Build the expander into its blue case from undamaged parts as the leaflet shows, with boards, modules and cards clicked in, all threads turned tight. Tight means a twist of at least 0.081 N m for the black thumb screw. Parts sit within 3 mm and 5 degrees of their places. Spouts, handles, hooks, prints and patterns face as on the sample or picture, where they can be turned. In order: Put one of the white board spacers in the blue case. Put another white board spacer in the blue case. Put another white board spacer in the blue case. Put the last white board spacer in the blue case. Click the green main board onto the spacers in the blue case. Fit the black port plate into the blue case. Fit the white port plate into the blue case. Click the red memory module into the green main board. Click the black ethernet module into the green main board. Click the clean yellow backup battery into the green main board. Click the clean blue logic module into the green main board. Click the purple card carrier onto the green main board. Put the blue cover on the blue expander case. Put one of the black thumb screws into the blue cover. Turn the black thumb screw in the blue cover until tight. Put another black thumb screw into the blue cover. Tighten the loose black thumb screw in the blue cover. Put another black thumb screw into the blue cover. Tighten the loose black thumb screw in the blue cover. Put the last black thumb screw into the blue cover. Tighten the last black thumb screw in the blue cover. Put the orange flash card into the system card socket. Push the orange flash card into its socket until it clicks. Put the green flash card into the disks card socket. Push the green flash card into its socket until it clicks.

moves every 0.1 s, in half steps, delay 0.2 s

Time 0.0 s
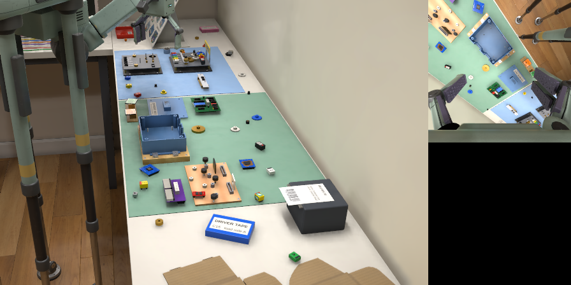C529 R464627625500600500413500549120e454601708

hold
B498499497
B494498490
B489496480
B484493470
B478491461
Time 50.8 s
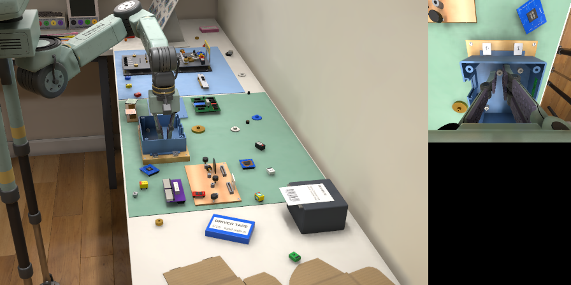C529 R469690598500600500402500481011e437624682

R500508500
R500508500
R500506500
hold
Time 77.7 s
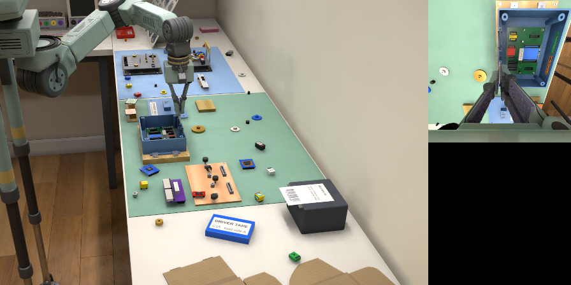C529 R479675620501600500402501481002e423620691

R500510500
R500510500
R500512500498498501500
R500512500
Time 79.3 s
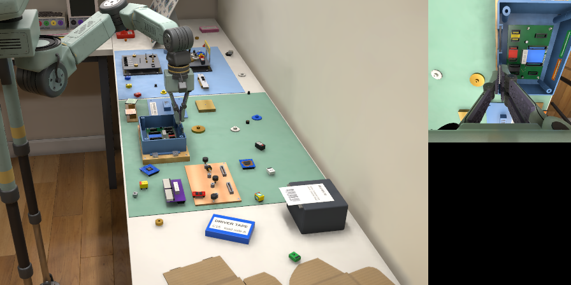C529 R479682620500600500402500480002e424623692

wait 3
R500500500500500500510
R500498500500500500503
hold
hold
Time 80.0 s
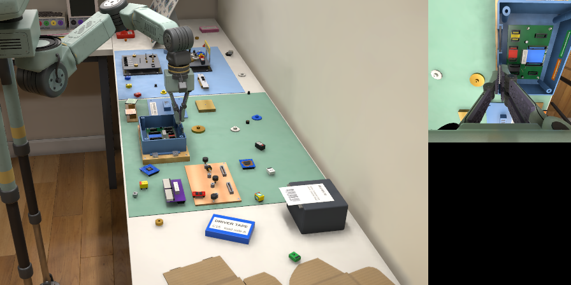C529 R479682620500600500402500481009e424623692

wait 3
R501488492
R505476476500502500535
R512478440
R519488407500504500500
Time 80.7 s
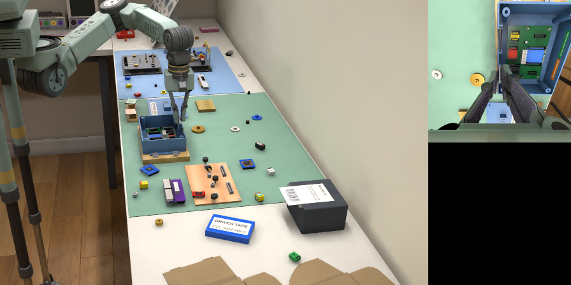C529 R479680619500600500402500481008e425622690

R525496388500506500500
R524500386500504500500
R522502385500504500500
R522504387499506498500e576526414
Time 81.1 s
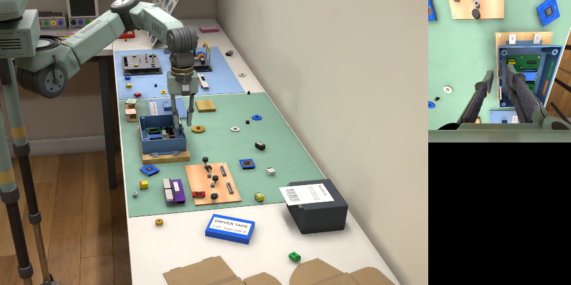C529 R483678599500600500401500484034e441619675

R523510389e571538412
R523516389497504500500
R522518387500504500500
R524520386500504500500
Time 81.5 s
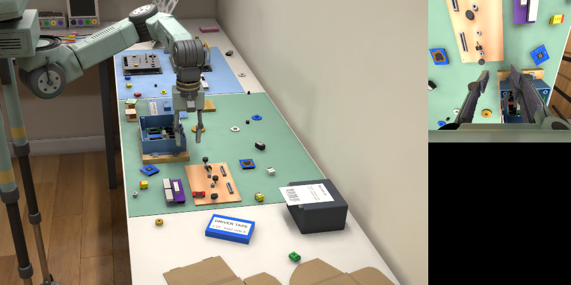C529 R489680571499600500401499488043e456624655

R525522388499506498500
R524520396
R517516411499504498500
R513512437
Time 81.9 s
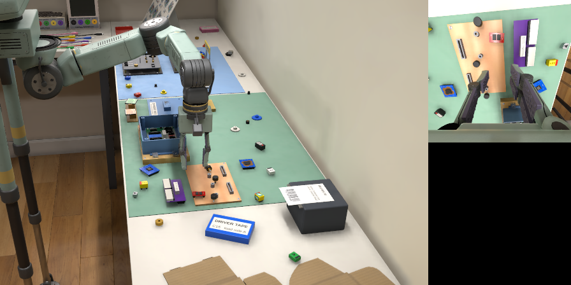C529 R493684549499600500400499491043e464626631

R508506468
hold
R501500502
hold
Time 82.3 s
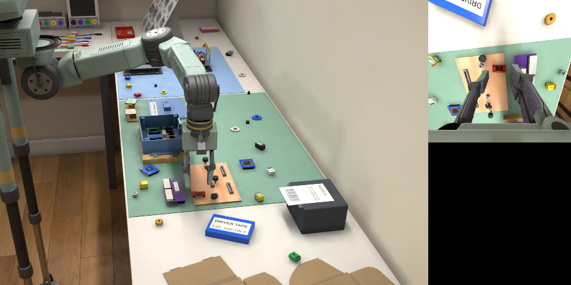C529 R496686538499600500400499492043e465628623

hold
R500522500499502498496
R500544500
R500546500
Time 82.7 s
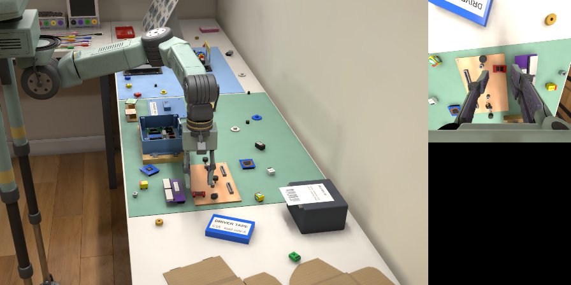C529 R496687538500600500400500493043e466629623

R500530500
R500514500
hold
hold
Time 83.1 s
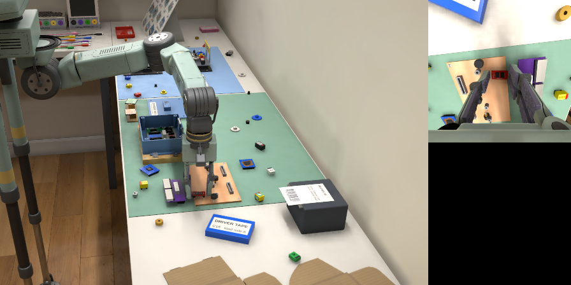C529 R496695538500600500400500493039e466632624

R500500500500500500482
hold
hold
hold
hold
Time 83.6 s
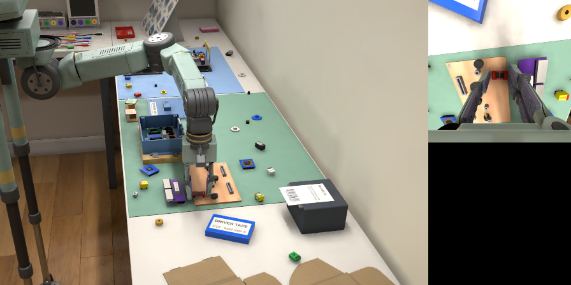C529 R496695538500600500400500493033e466632624

hold
hold
hold
hold
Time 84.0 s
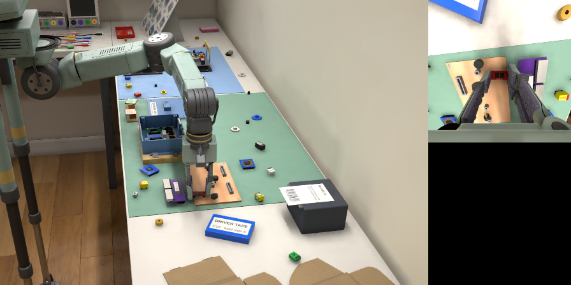C529 R496695538500600500400500493033e466632624

hold
R500482500
R498466504500498500500
R493454523500486500500
R485454547500470500500
